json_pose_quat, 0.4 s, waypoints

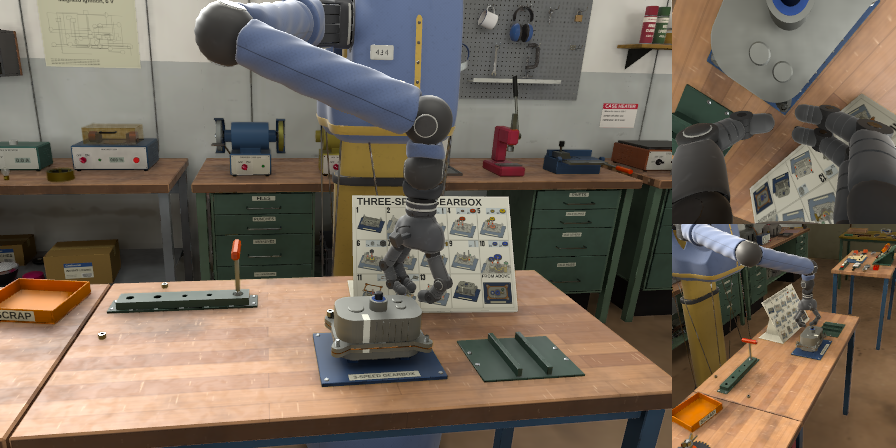R 731 -45 97, 0 0 -100, -79 -62 0, 22, tips 0 -23 159, 15 22 160, -15 21 160. Base. Camera 1659 -272 552, -95 6 -31, 6 100 2
{"arm": {"position": [0.731, -0.045, 0.097], "rotation": [0.001, -0.899, 0.438, 0.000], "gripper": 0.022, "thumb": [0.000, -0.023, 0.159], "index": [0.015, 0.022, 0.160], "middle": [-0.015, 0.021, 0.160]}, "base": [0.000, 0.000, 0.000]}

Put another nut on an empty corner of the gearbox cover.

{"arm": {"position": [0.700, -0.115, 0.166], "rotation": [0.001, -0.857, 0.515, -0.001], "middle": [-0.015, 0.020, 0.160]}}
